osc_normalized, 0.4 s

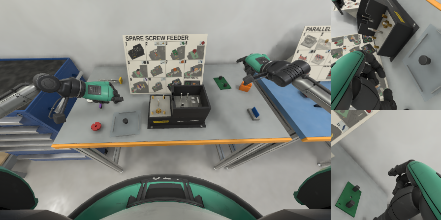R 570 -366 1067, 49 -13 -86, 87 20 46, 72, tips 15 -12 123, 15 106 124, 6 43 75, -10 40 67, -22 39 59. L 431 230 1013, 44 1 -90, -9 100 -3, 12, tips 17 -28 106, 17 -66 107, 6 -44 74, -10 -40 66, -22 -39 59. Base. Head 0 52. Camera 86 -1 1415, 60 0 -80, 0 -100 0

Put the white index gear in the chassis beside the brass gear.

[0.091, -0.002, -0.071, 0.025, 0.137, 0.000, -0.23, 0.001, 0.034, 0.009, -0.001, -0.041, 0.010, 0.000, 0.002, -0.008, -0.001, 0.005, -0.008, 0.000, 0.000, 0.000, 0.102, 0.177, -0.035, -0.007, 0.000, 0.137, 0.43, -0.009, 0.072, 0.009, -0.008, -0.073, 0.004, 0.000, 0.000, 0.000, 0.000, 0.000, 0.000, 0.000, 0.000, 0.000, -0.001, 0.000, -0.001, 0.000, 0.000]
